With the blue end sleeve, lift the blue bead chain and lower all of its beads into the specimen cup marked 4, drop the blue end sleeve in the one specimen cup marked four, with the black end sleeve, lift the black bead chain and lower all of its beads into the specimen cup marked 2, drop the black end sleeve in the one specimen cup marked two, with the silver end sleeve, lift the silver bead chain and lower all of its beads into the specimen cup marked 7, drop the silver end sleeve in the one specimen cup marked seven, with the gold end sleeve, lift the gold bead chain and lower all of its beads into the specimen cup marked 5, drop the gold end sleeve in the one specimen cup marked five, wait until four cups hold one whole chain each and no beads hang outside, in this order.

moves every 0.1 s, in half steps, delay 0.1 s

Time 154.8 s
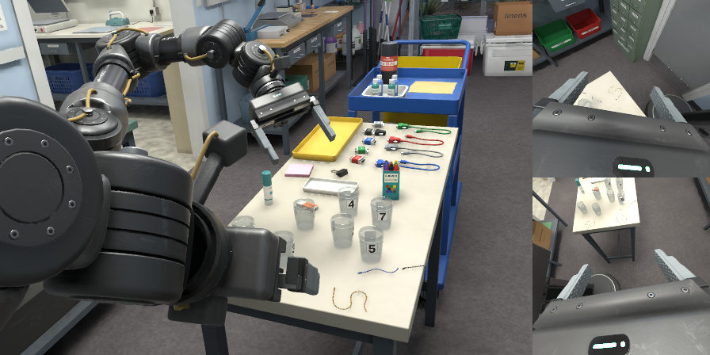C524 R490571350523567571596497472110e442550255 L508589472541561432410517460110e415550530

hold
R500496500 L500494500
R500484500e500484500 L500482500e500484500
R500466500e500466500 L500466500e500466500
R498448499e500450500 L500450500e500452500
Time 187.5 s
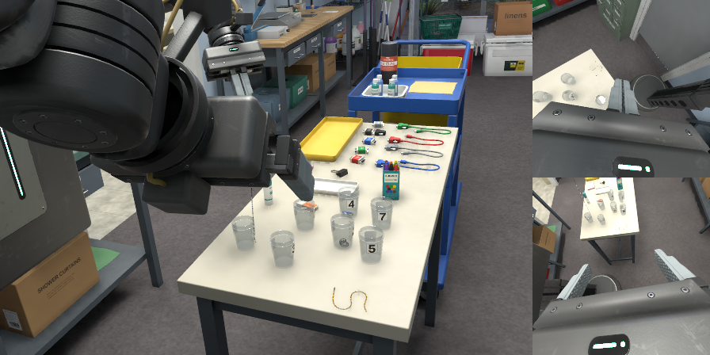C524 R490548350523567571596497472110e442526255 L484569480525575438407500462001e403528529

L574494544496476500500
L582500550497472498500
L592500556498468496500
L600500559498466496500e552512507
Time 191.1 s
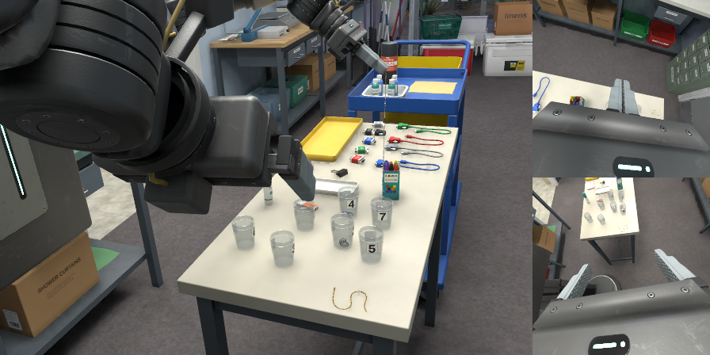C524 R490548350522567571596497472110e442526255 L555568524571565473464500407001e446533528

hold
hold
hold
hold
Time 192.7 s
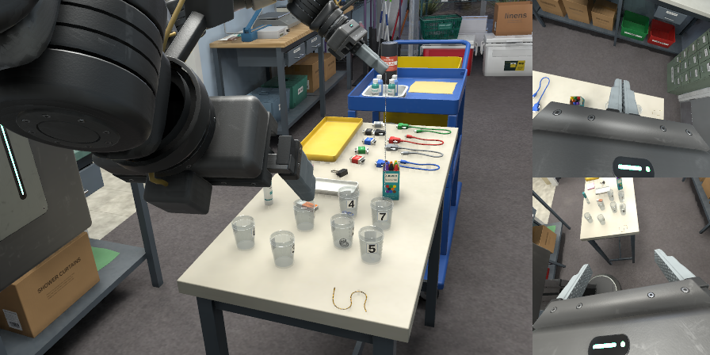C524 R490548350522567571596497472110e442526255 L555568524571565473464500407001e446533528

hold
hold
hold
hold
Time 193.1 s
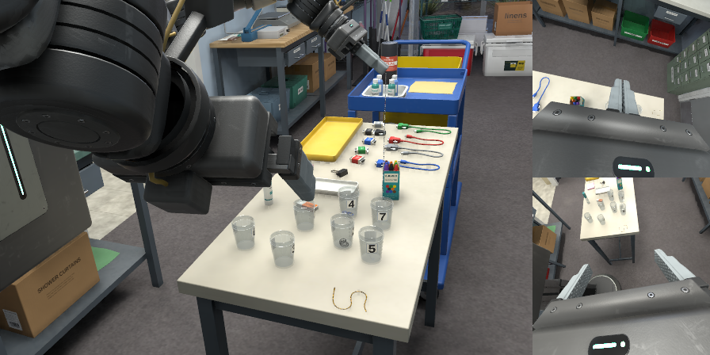C524 R490548350522567571596497472110e442526255 L555568524571565473464500407001e446533528

hold
hold
hold
hold
hold
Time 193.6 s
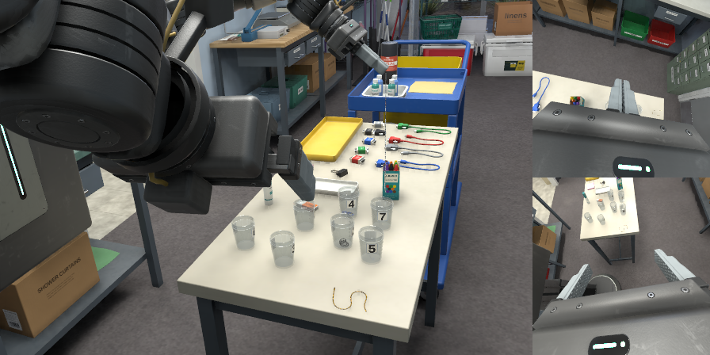C524 R490548350522567571596497472110e442526255 L555568524571565473464500407001e446533528

hold
hold
hold
hold
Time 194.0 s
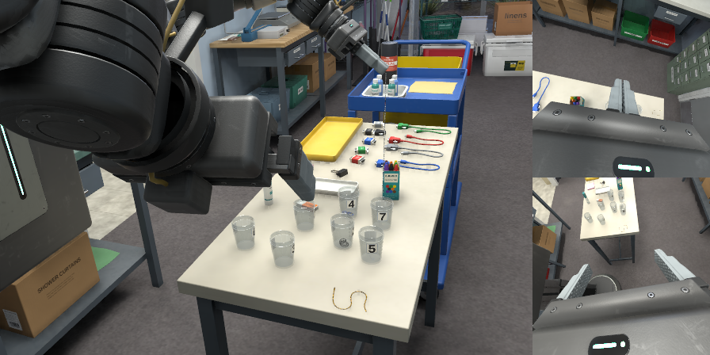C524 R490548350522567571596497472110e442526255 L555568524571565473464500407001e446533528

hold
hold
hold
hold
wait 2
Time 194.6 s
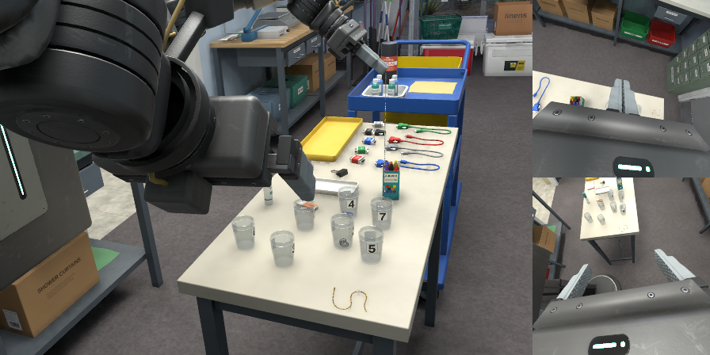C524 R490548350522567571596497472110e442526255 L555568524571565473464500407001e446533528

hold
hold
hold
hold
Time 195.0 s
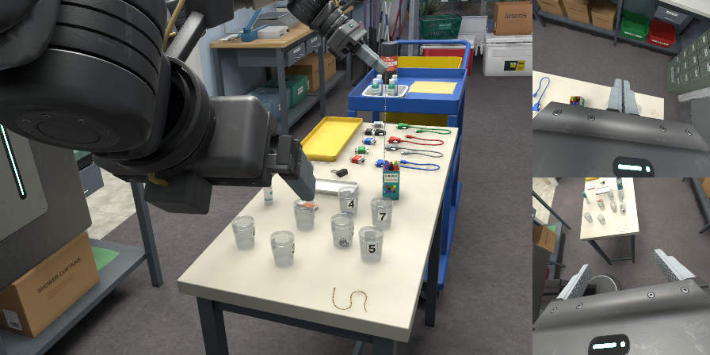C524 R490548350522567571596497472110e442526255 L555568524571565473464500407001e446533528

hold
hold
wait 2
L500512500501500503500
L500528500502502504500
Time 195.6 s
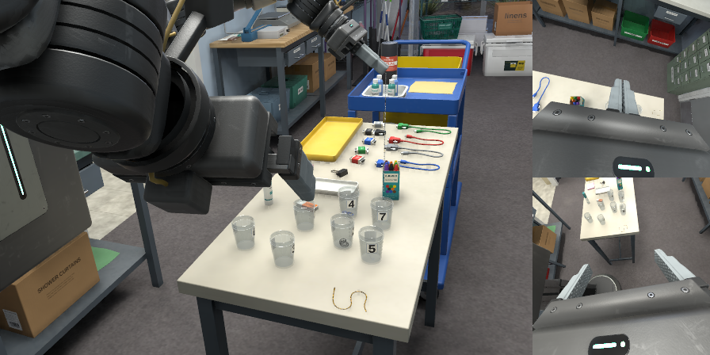C524 R490548350522567571596497472110e442526255 L555568524571565473464500407001e446533528

L500558500505506508500e510512499
L500582500507508511500e515514498
L500596500508508514500e525518494
L500600500508508514500
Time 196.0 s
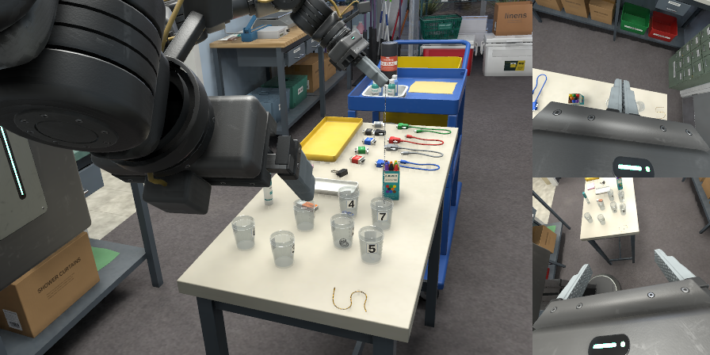C524 R490548350523567571596497472110e442526255 L555577524567569472461501408001e448535528

L498596499508510514500
L497596501509510513500
L498604499508510514500
L498614499509510515500
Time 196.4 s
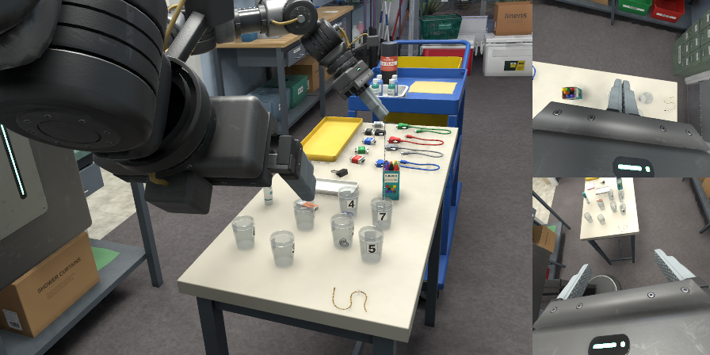C524 R490548350523567571596497472110e442526254 L555595524558576472455501411001e454538526

L500622500510512518500
L500622500511512516500
L501622498510512518500
L501622498511510516500
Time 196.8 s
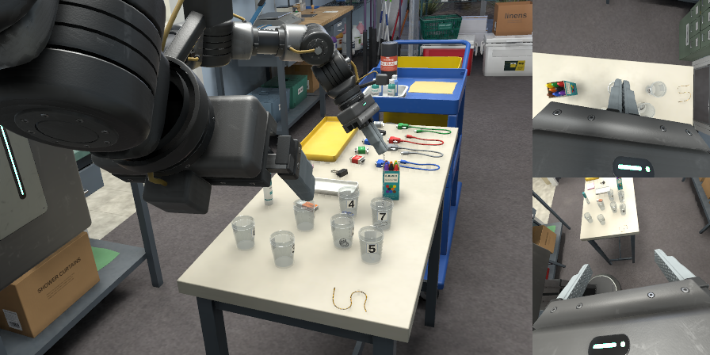C524 R490548350523567571596497472110e442526255 L555618524548583472448501414001e464544522

L502614497509510515500
L501606498509510515500
L504584498
L502564497504504505500
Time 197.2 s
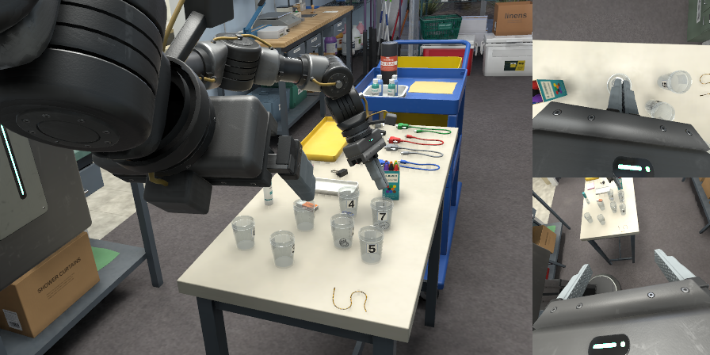C524 R490548350523567571596497472110e442526255 L555640524537589474442500418001e477556513

L500546500
L497532501502500501514
L497518501500500500507
hold
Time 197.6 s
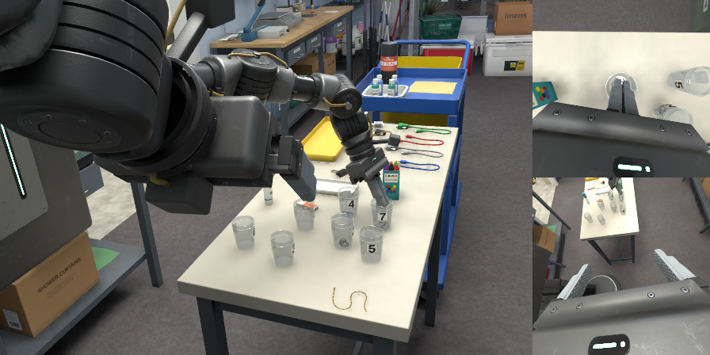C524 R490548350522567571596497472110e442526255 L556650523534591475441500419001e482563507

hold
hold
hold
L500498500
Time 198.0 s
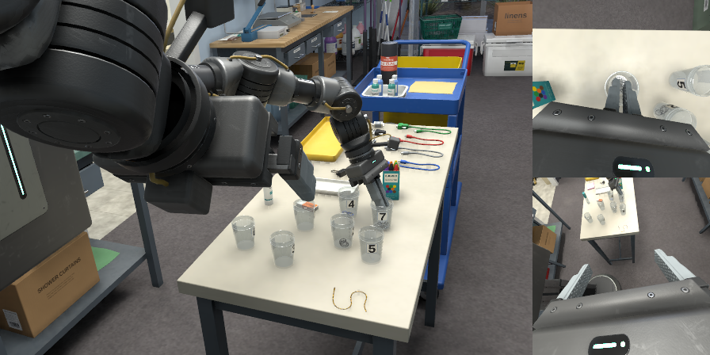C524 R490548350522567571596497472110e442526254 L555651524534591475441500419007e483563507

hold
hold
L500498500
L500488500
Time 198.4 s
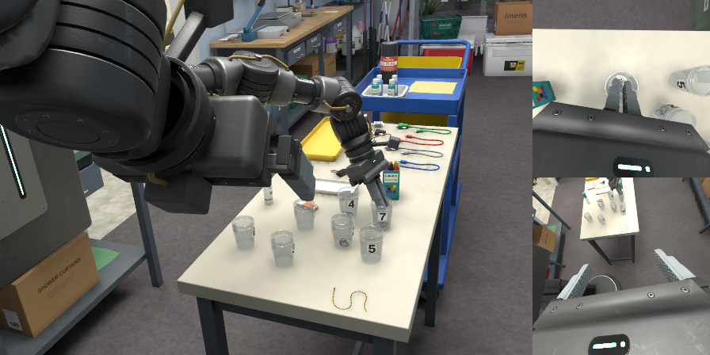C524 R490548350522567571596497472110e442526254 L555651524534591475441500419007e483563507

L499472497
L493444489500508500500
L481424474500518500507
L460434447500530500500
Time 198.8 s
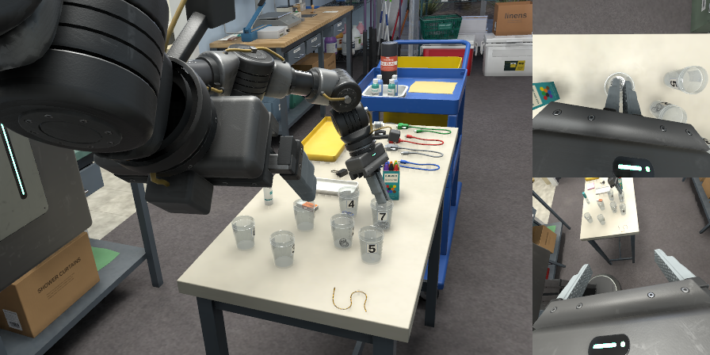C524 R490548350522567571596497472110e442526255 L555644522533591474439500421007e481560509

L440458419498536499500
L427482399497540501500
L424492395496540500500
L424500392497540501500
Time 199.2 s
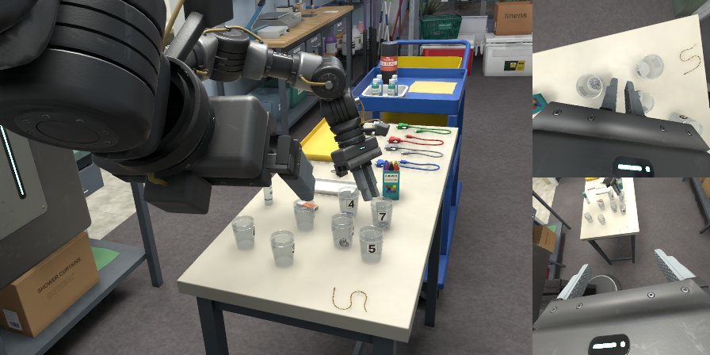C524 R490548350522567571596497472110e442526255 L544637508527590467422500437014e469550519

L425502394497540501500
L424504392497540501500
L424508395496540500500
L427516402496538500500
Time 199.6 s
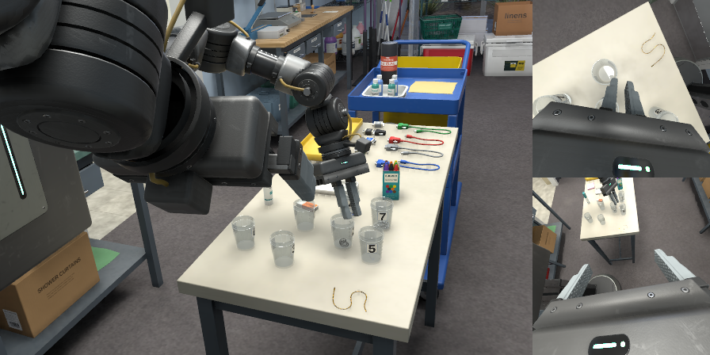C524 R490548350522567571596497472110e442526255 L530637488518590460409500459014e463545522

L437520413497534501500
L454518435498526499500
L468514456498518499500
L484508480
